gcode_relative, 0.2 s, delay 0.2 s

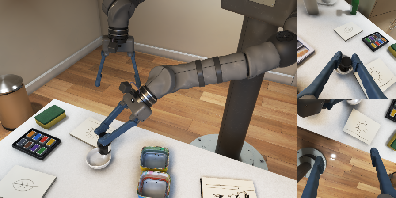R 693 -90 164, 14 7 -99, 83 -56 7, 124. L 843 48 109, 80 -20 -57, -24 -97 0, 24. Camera 1085 577 671, -49 -63 -60, -78 62 -1

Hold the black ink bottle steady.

T2 G91 G1 X-40.0 Y6.1 Z-4.7 A0.1 B0.7 C-2.0 S1.5
